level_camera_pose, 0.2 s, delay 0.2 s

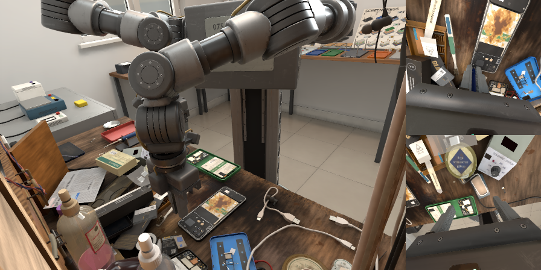R -120 333 636, 0 100 0, -69 0 73, 88. L -93 380 388, 0 100 0, 71 0 -70, 8. Base. Camera 425, -5 47 88, 99 11 0
R470583409500600500431500573088 L477595347500600500571500430008 B500500500

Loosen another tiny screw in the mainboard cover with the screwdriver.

L477595347500600500487500401000
